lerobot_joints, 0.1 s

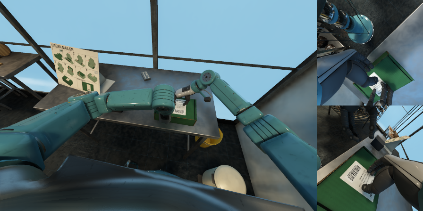R joints 58 13 -53 62 78 -73 -58, 518 -36 92, 0 0 -100, 0 100 0, 40, tips 13 21 124, 21 75 125, 4 76 126. L joints 59 19 -75 116 44 -98 -95, 420 31 150, 82 -8 -57, 58 9 81, 29, tips 15 -25 124, 21 -68 125, 4 -69 125. Torso joints 407. Base. Head 11 53. Camera 110 14 595, 59 11 -80, 19 -98 0
{"right_j1.pos": 57.8, "right_j2.pos": 13.3, "right_j3.pos": -53.4, "right_j4.pos": 62.3, "right_j5.pos": 78.1, "right_j6.pos": -72.6, "right_j7.pos": -57.9, "right_grip.pos": 42, "right_thumb_x.pos": 12.7, "right_thumb_y.pos": 20.5, "right_thumb_z.pos": 123.9, "right_index_x.pos": 21.3, "right_index_y.pos": 74.7, "right_index_z.pos": 125.2, "right_middle_x.pos": 4.2, "right_middle_y.pos": 76.3, "right_middle_z.pos": 126.2, "left_j1.pos": 59.2, "left_j2.pos": 18.7, "left_j3.pos": -75.0, "left_j4.pos": 115.6, "left_j5.pos": 43.6, "left_j6.pos": -97.8, "left_j7.pos": -94.6, "left_grip.pos": 30, "left_thumb_x.pos": 14.9, "left_thumb_y.pos": -25.0, "left_thumb_z.pos": 124.1, "left_index_x.pos": 21.2, "left_index_y.pos": -68.3, "left_index_z.pos": 125.4, "left_middle_x.pos": 4.5, "left_middle_y.pos": -68.9, "left_middle_z.pos": 125.0, "t1.pos": 407.1, "forward.pos": 0.0, "left.pos": 0.0, "turn_left.pos": 0.0, "pan.pos": 10.9, "tilt.pos": 53.1}

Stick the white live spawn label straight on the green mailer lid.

{"right_j1.pos": 60.2, "right_j2.pos": 11.4, "right_j3.pos": -52.8, "right_j4.pos": 57.4, "right_j5.pos": 78.6, "right_j6.pos": -73.1, "right_j7.pos": -59.7, "right_grip.pos": 43, "right_thumb_x.pos": 14.3, "right_thumb_y.pos": 19.0, "right_thumb_z.pos": 123.9, "right_index_x.pos": 21.6, "right_index_y.pos": 75.3, "right_index_z.pos": 125.4, "right_middle_x.pos": 4.2, "right_middle_y.pos": 76.7, "right_middle_z.pos": 125.6, "left_j1.pos": 59.3, "left_j2.pos": 18.8, "left_j3.pos": -74.9, "left_j4.pos": 115.8, "left_j5.pos": 43.8, "left_j6.pos": -98.0, "left_j7.pos": -94.6, "left_grip.pos": 30, "left_thumb_x.pos": 14.9, "left_thumb_y.pos": -24.0, "left_thumb_z.pos": 124.9, "left_index_x.pos": 21.2, "left_index_y.pos": -68.1, "left_index_z.pos": 125.1, "left_middle_x.pos": 4.1, "left_middle_y.pos": -69.3, "left_middle_z.pos": 124.9, "t1.pos": 407.3, "forward.pos": -0.1, "left.pos": 0.0, "turn_left.pos": 0.0, "pan.pos": 10.9, "tilt.pos": 53.1}
